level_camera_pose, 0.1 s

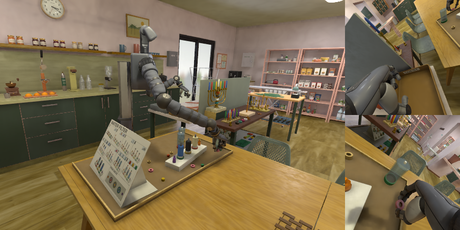R 318 536 1122, 1 100 1, 82 -1 58, 22, tips 15 26 124, 23 62 125, 7 63 125, -9 40 61, -20 39 55. L 137 343 1908, 0 100 0, -92 0 38, 28, tips 16 -17 107, 16 -77 108, 6 -44 74, -10 -41 66, -21 -39 59. Base. Camera 1361, 1 27 96, 100 -3 0
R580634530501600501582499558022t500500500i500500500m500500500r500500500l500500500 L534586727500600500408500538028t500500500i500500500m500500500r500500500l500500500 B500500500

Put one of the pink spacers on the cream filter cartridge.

R576624531501600501582499557007t501508498i499496499m500496499r500500498l501500499 Li500501500r500500499
